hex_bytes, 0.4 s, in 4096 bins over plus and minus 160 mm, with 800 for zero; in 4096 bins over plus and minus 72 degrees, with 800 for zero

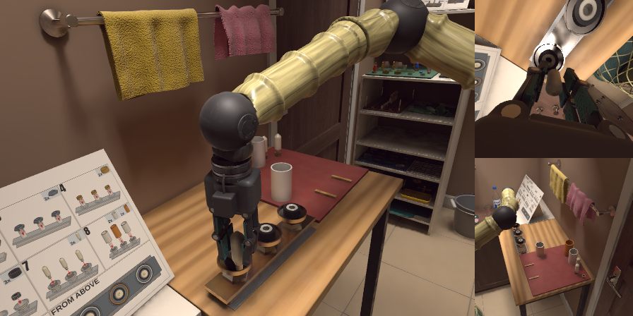R -22 367 439, 0 100 1, 94 0 -35, 31. Camera 1315, -2 41 91, 100 6 0

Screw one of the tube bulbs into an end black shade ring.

7F88038008068057B5E30
